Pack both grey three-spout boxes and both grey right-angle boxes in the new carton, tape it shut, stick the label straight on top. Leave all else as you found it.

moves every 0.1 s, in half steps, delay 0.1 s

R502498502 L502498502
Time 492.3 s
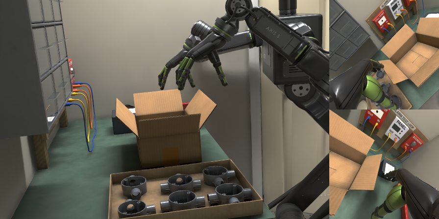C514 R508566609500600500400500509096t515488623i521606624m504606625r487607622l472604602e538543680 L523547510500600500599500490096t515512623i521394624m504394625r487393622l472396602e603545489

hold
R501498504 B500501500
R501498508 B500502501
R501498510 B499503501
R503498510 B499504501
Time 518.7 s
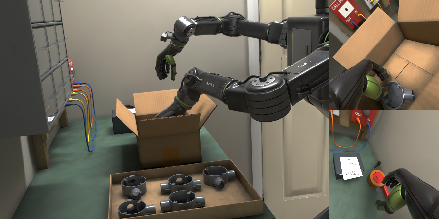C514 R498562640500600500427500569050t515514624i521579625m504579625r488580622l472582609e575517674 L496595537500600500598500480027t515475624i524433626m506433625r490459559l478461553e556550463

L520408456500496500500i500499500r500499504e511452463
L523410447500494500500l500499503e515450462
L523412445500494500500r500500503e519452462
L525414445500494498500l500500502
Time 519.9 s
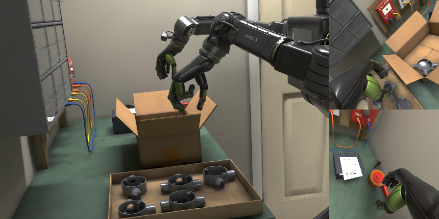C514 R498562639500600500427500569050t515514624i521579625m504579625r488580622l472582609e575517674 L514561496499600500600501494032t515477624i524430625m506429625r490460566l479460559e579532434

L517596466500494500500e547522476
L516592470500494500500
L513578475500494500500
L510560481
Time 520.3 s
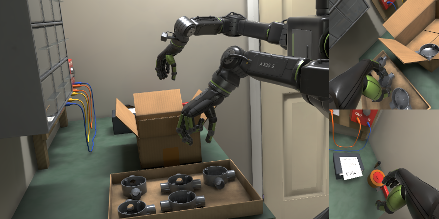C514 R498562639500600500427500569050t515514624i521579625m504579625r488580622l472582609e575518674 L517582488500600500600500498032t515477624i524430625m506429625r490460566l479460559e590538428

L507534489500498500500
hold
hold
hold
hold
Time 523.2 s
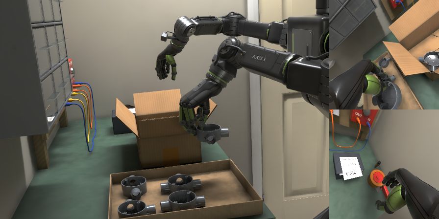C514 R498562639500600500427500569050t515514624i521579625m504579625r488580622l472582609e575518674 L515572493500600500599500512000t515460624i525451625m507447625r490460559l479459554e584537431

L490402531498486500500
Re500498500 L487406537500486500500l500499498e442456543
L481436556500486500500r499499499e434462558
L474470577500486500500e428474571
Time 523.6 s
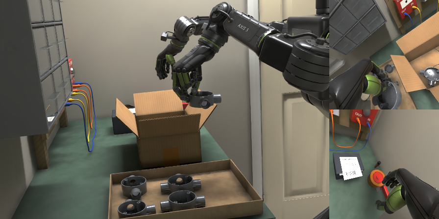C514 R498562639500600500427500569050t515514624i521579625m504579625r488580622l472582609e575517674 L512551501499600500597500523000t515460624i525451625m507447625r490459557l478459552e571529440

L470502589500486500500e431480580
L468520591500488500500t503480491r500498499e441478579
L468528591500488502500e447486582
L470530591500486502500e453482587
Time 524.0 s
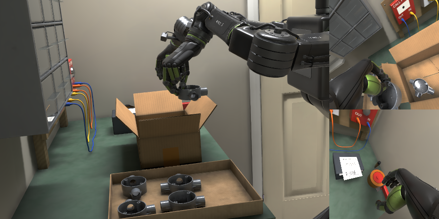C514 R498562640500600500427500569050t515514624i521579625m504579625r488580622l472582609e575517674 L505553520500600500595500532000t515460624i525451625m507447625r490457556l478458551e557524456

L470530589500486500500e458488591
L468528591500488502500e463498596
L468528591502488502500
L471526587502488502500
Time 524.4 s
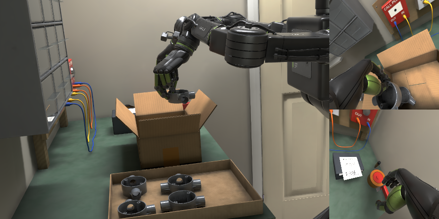C514 R498562640500600500427500569050t515514624i521579625m504579625r488580622l472582609e575518674 L498560541500600499591500542000t515460624i525451625m507447625r490457556l478458551e547522477

L477522572500490500500
L481518554500492500500
L490510529502494502500
L499502508502498502500
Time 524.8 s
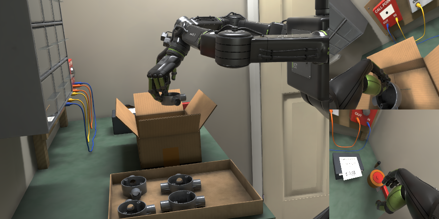C514 R498562640500600500427500569050t515514624i521579625m504579625r488580622l472582609e575518674 L492565556501600499587500549000t515460624i525451625m507447625r490457556l478458551e544524496

L502496496
Lt504480492i496510496
hold
hold
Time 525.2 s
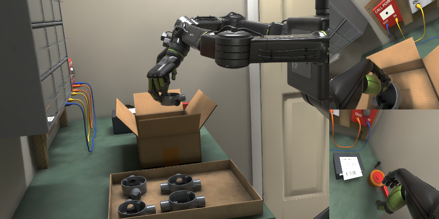C514 R498562639500600500427500569050t515514624i521579625m504579625r488580622l472582609e575518674 L492565556500600500587500549000t515460624i525451625m507447624r490457556l478458551e543524497

hold
L502498496
hold
hold
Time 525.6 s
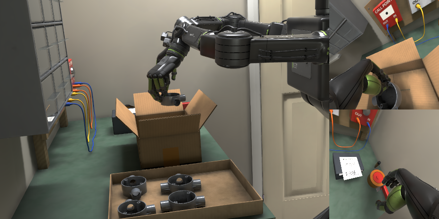C514 R498562640500600500427500569050t515514624i521579625m504579625r488580622l472582609e575518674 L492565556500600500587500549000t515460624i525452625m507447624r490457556l478458551e543524497

hold
L502520498
L500544500
L498564502e497528506
L498576504
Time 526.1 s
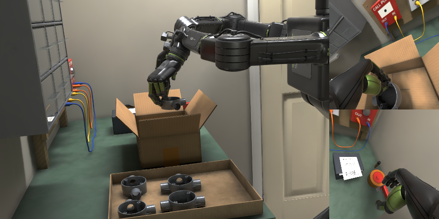C514 R498562640500600500427500569050t515514624i521579625m504579625r488580622l472582609e575518674 L492570556500600500587500549000t515460624i525452625m507447624r490457556l478458551e543527497

L500582502
L502582500
L502576498
L502574498t505479491i496509496
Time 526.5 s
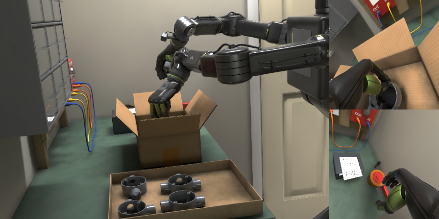C514 R498562640500600500427501569050t515514624i521579625m504579625r488580622l472582609e575517674 L491588557500600500587500549000t515460624i525452625m507447624r490457556l478458551e544536498

L502560498e503526510
L502542498e503518504
L500526498e504514502
L502518498
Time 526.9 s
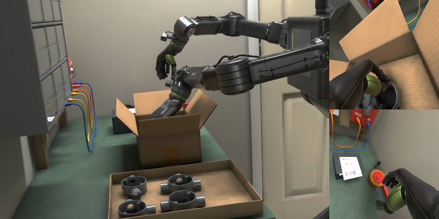C514 R498562640500600500427500569050t515514624i521579625m504579625r488580622l472582609e575517674 L491602557500600500587500549000t515460624i523452625m507447624r490457556l478458551e544543499

L502506498
hold
hold
Lt504484494i498506498m499507496
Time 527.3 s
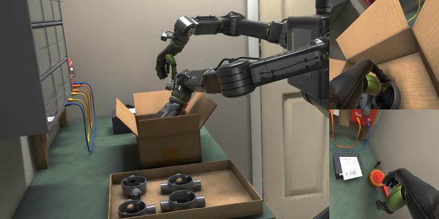C514 R498562639500600500427500569050t515514624i521579625m504579625r488580622l472582609e575517674 L491604557499600500587500549000t515460624i523452625m507447624r490457556l478458551e545544499

L504498499t501494499i499502500m499502499
L504496499t500501500i500499500m500499500
L502490498t500503500i500497501m500497500
L502470498t501505500i501492502m501495500
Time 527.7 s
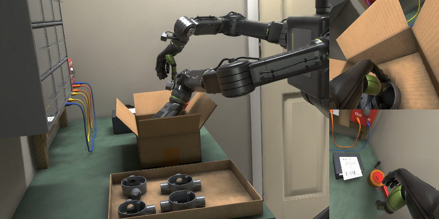C514 R498562640500600500427500569050t515514624i521579625m504579625r488580622l472582609e575517674 L491603557500600500587500549000t514462625i523451625m507447625r490457556l478458551e545544499

L503448494t501516499i501477500m500484500r500502504l501502502
L507430477500508500500t501516500m500486501r500501503l500501502
L510422457500516500500t500509500i499488498r500502506l500502505
L512422439500522500500i500496499m499497500r500501504l500501504e507456418
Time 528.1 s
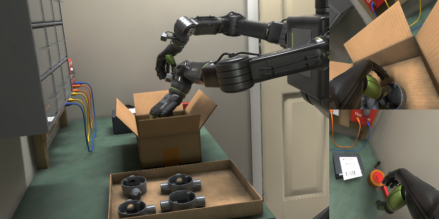C514 R498562640500600499427501569050t515514624i521579625m504579625r488580622l472582609e575517674 L492594555500600500588500547027t515475624i524434626m507433625r490458559l478459553e544539496

L515426429500526498500t500499500r500500504e514456411
L518428426500528498500r500500502l501500502e522458406
L518430426500530500500r500500502
L516428425500530500500r500500502l500500502
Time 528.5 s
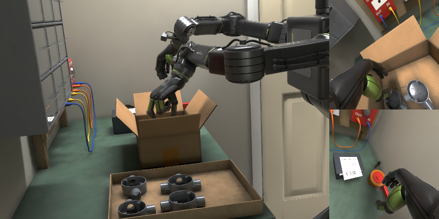C514 R498562639500600500427500569050t515514624i521579625m504579625r488580622l472582609e575517674 L494578541500600500596500529032t515477624i524430625m506430625r490459563l478461557e547530476

L516432425500528498500r500500502
L516436419500528500500r500501501l500500501
L519446414500528500500r500501501
L520460408500530500500
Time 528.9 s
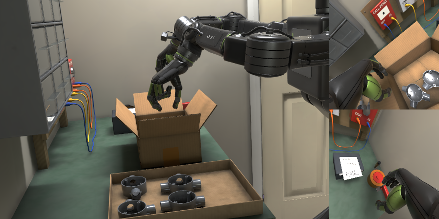C514 R498562640500600500427500569050t515514624i521579625m504579625r488580622l472582609e575517674 L498563524499600500600501507032t515477624i524430625m506430625r490459566l478461559e556524457

L521476402500530498500e573498421
L521492400500530498500
L521504402500530500500
L520526408500532500500
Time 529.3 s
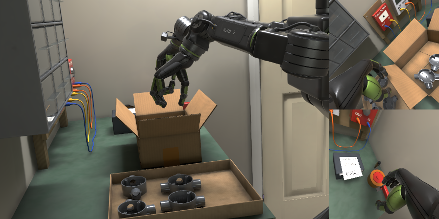C514 R498562639500600500427500569050t515514624i521579625m504579625r488580622l472582609e575517674 L502557503500600500599500485032t515477624i524430625m506430625r490460566l478461559e572524439

L519548416500532500500
L515568427500530500500
L514580441500530500500
L513586449500530500500
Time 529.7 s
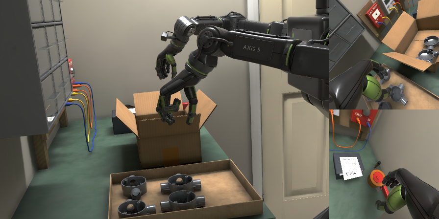C514 R498562639500600500427500569050t515514624i521579625m504579625r488580622l472582609e575517674 L505567485500600501593501462032t515477624i524430625m506430625r490460566l478461559e587530429

L512584455498528500500
L511574461498524500500e517512494
L508556471500518500500
L504528484500510502500
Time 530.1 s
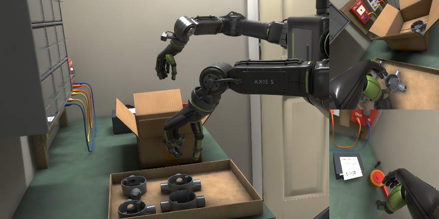C514 R498562639500600500427500569050t515514624i521579625m504579625r488580622l472582609e575517674 L507585474500600500583500444032t515477624i524430625m506430625r490460566l478461559e594535426

L502508496
hold
hold
hold
hold
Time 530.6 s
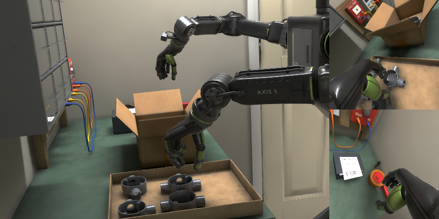C514 R498562639500600500427500569050t515514624i521579625m504579625r488580622l472582609e575517674 L508589472500600500580500440032t515477624i524430625m506430625r490460566l478461559e595535426

L502498502
hold
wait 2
L504520501500502500500t500495500i500504500m500504500
L506542499
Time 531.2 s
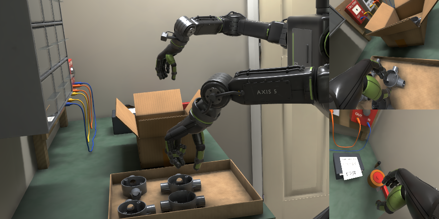C514 R498562639500600500427500569050t515514624i521579625m504579625r488580622l472582609e575517674 L508589473500600500580500440032t515477624i524430625m506430625r490460566l478461559e594536426

L506546499t500495500i500505500m500504500
L504538499t500496500i500505500m500504500
L502536500t500496500i500505500m500504500
L502532500t500496500i500505500m500504500
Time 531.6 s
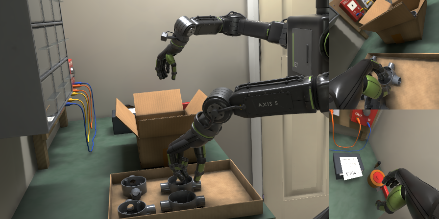C514 R498562639500600500427500569050t515514624i521579625m504579625r488580622l472582609e575517674 L508599472500600500580500439021t515471624i524436625m506435625r490460566l478461559e594538427

L502518500t500496500i500505500m500504500
Lt500496500i500505500m500504500
Lt500496500i500505500m500504500
Lt499496500i500505500m500504500
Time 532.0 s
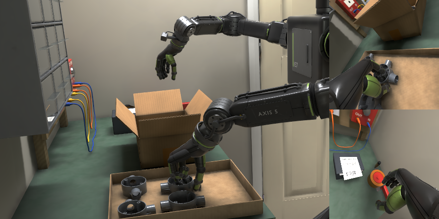C514 R498562639500600500427500569050t515514624i521579625m504579625r488580622l472582609e575517674 L508604472500600500580500439010t516466624i524442625m506440625r490460566l478461559e594540427

Lt499496500i500505500m500504500
Lt500495500i499505500m500504500
Lt500500499i499501500m500504501
L502496500t500498499i499501499m500502500
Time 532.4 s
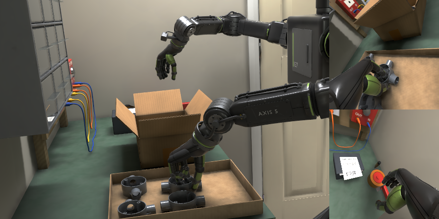C514 R498562639500600500427500569050t515514624i521579625m504579625r488580622l472582609e575517674 L508603472500600500580500439002t515463625i524447626m506445625r490460566l478461559e594540427

L502484500t501490497i499506498m500503498r500500499
L502466500t502481494i498509497m500505496r500500497l501500497
L502448502t503477491i497512495m499508495
L501434506500498500500t503479492m499510495r500500497
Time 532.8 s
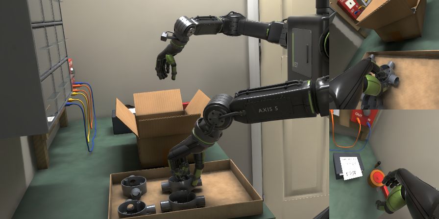C514 R498562639500600500427500569050t515514624i521579625m504579625r488580622l472582609e575517674 L508600472500600500580500439000t515461624i524448626m506446625r490460565l479461558e594539427

L497418520500492500500i497512495r500500497l501500498
L496408532500488500500m499510495r500500497l500500498e483472504
L492400543500484500500r500500497l500500498
L492398547500482500500r500500497l500500498
